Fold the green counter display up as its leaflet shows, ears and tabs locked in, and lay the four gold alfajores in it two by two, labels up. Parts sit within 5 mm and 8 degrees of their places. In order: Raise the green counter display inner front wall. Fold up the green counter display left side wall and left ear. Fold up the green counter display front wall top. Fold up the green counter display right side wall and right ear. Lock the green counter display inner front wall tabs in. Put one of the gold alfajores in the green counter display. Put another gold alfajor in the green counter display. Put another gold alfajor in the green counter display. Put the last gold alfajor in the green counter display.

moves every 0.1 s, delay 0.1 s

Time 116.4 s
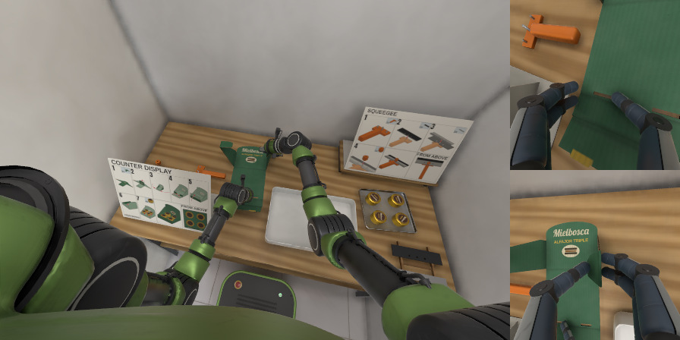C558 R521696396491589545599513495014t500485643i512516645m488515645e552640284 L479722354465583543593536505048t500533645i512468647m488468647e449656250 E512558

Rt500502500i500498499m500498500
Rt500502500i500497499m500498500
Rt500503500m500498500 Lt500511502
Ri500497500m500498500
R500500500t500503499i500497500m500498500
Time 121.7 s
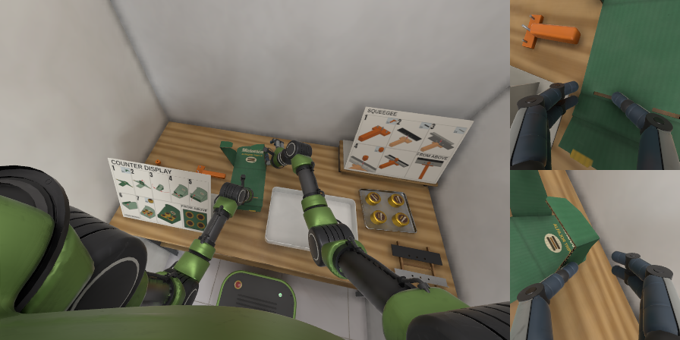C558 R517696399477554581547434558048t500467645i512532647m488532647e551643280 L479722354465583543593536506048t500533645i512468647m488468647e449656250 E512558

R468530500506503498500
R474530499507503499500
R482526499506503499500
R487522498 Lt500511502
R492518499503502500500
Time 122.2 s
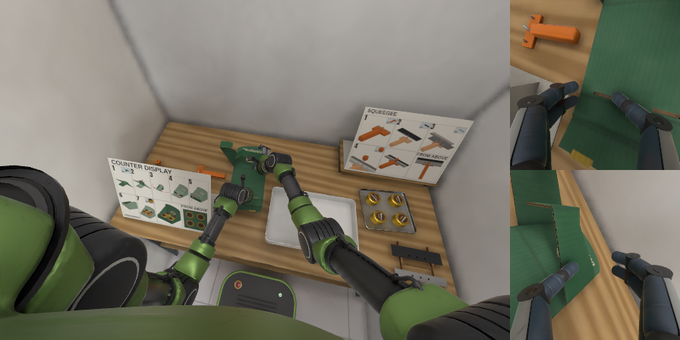C558 R506707400481548586548428551048t500467645i512532647m488532647e546641281 L479722354465583543593536505048t500533645i512468647m488468647e449656250 E512558

R494516499
R497511499
hold
Rt500500501
hold
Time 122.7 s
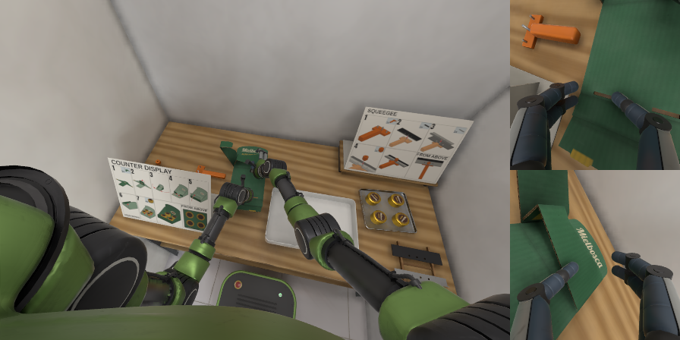C558 R504713399483546587549427548048t500467645i512532647m488532647e544639284 L479722354465583543593536505048t500533646i512468647m488468647e449656250 E512558

hold
R500500500
R500501500
Rt500499500
Lt500511501
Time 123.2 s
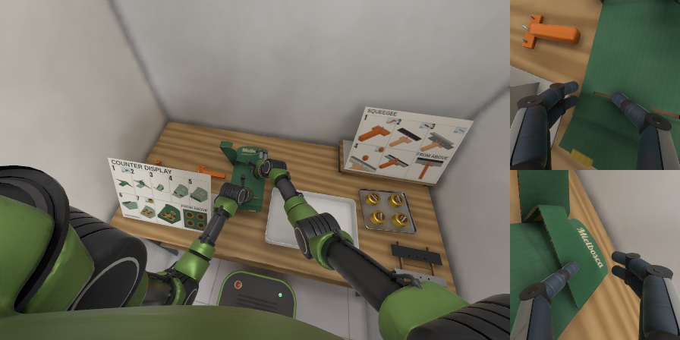C558 R504713399483546587549427548047t500468646i512532647m488532647e544639284 L479722354465583543593536505048t500533646i512468647m488468647e449656250 E512558

Rt500499499
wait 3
Rt500499500
hold
hold
Lt500512500
hold
hold
Rt500499501 Lt500511501
hold
hold
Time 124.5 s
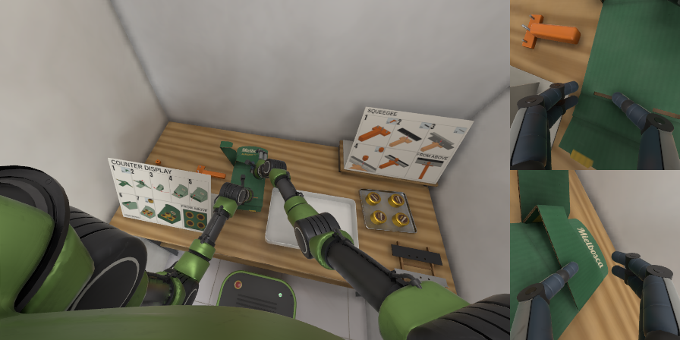C558 R504713399483546587549427548048t500467645i512532647m488532647e544639284 L479723354465583543593536505048t500533645i512468647m488468647e449656250 E512558

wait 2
R500498500 Lt500511502
R504491500499500500500t500499500
R510482499498499500500
R519472499495497500500
R526467499493496501500
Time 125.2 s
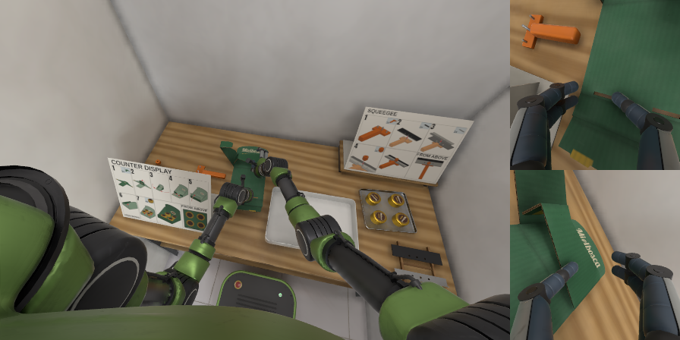C558 R506709399482548586548428551048t500466646i512532647m488532647e546641282 L479722354465583543593536505048t500533645i512468647m488468647e449656250 E512558

R531466499493495502500t500500499
R535470498494496503500t500501500 Lt500510502
R534476497496498503500
R532480497497499503500
R529486497498501502500 Lt500511501
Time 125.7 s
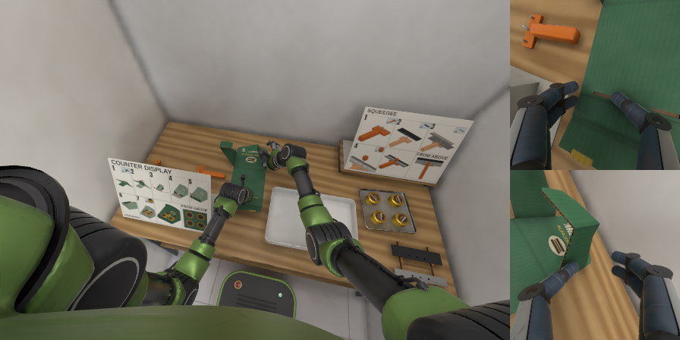C558 R518698399476554581548434558048t500467646i512532647m488532647e551643280 L479722354465583543593536505047t500533646i512468647m488468647e449656250 E512558

R527489497498502501500
R526490497498504501500
R525487496496506501500
R528479494491513502500
R527471493486519503500t500503500i500497500m500497500
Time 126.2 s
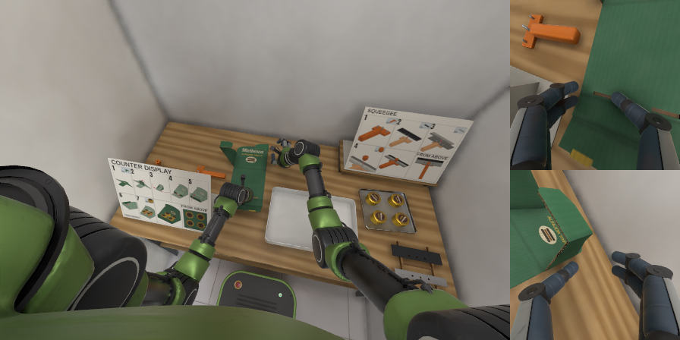C558 R530692397480558579553439558048t500467646i512532647m488532647e556644277 L479722354465583543593536505048t500533646i512468647m488468647e449656250 E512558

R519466494480526506500t500505499
R507466496475531509500t500502500
R498467498472534512500t500505499i500496499m500496499
R492470500472535514500t500499500i500499500m500499500
R485478501474534518500
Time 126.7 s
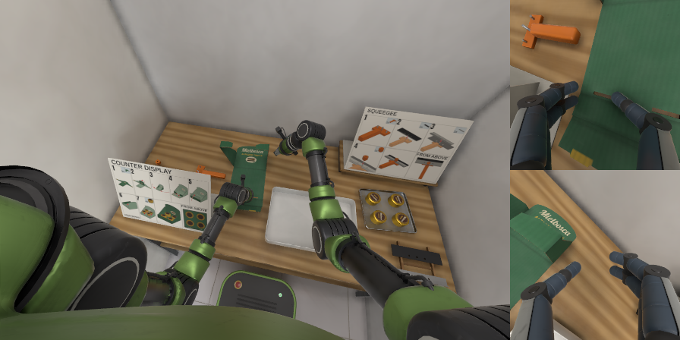C558 R535680395500578562579463548039t500472645i512528646m488528646e555641282 L479722354465583543593536505048t500533646i512468647m488468647e449656250 E512558

R479486503477533523500m500501500
R475494504481533527500m500501500
R473499505484532529500
R476504504488527526500
R481507503491520520500 Lt500512500
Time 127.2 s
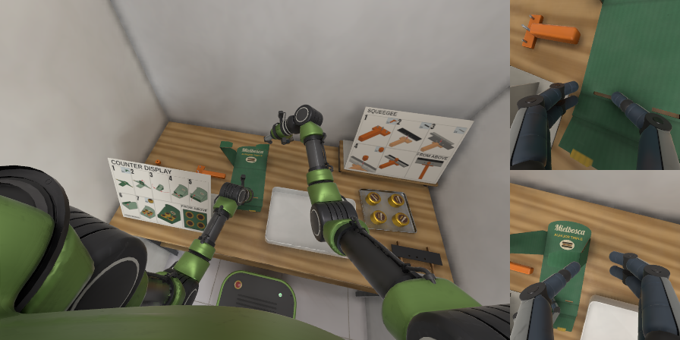C558 R525676396491593535600508506042t500470645i512529647m488529646e554634292 L479722354465583543593536505048t500533646i512468647m488468647e449656250 E512558

R488506501495512513500
hold
Lt500511501
hold
R501500500500500500500
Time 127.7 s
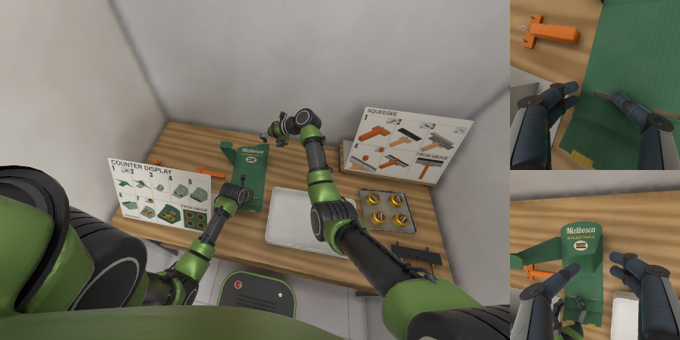C558 R521678397484593532598519495042t500470645i512529647m488529646e554634292 L479723354465583543593536506048t500533645i512468647m488468647e449656250 E512558

hold
Lt500511502
R500500499
R496505500499501498500
R490514503498502495500
R487519504498502494500t500502500i500498500m500499500
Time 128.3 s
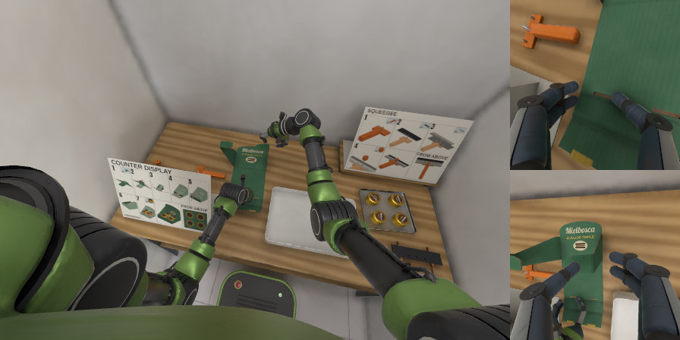C558 R521679397485594532598518494042t500470645i512529647m488529646e554634292 L479722354465583543593536506048t500533645i512468647m488468647e449656250 E512558

R489519503499502495500t500505499i500496499m500496499
R492514501499501497500t500501500i500499500m500499500 Lt500511502
R494509500500501497500t500505499i500496499m500496499
R494506500500501497500t500502501i500498501m500498501
R494505500500501497500t500504501i500496501m500496501
